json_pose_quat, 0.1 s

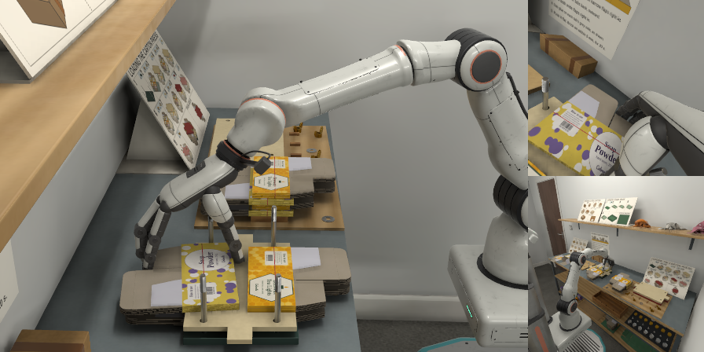R 753 225 57, 0 11 -99, 99 15 1, 136, tips 21 -20 174, 29 145 178, 6 145 178, -18 143 172, -40 139 150. Base. Camera 622 1372 759, 0 -91 -42, -100 0 1
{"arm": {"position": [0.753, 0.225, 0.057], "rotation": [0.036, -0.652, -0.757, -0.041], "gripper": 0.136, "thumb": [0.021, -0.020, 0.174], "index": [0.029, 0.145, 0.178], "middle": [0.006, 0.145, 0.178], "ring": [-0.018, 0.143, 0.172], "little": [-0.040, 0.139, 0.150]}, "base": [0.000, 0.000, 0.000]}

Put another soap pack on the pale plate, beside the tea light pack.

{"arm": {"position": [0.755, 0.225, 0.058], "rotation": [0.036, -0.651, -0.757, -0.042], "index": [0.029, 0.146, 0.178], "middle": [0.006, 0.148, 0.178], "ring": [-0.018, 0.145, 0.172], "little": [-0.039, 0.141, 0.149]}}
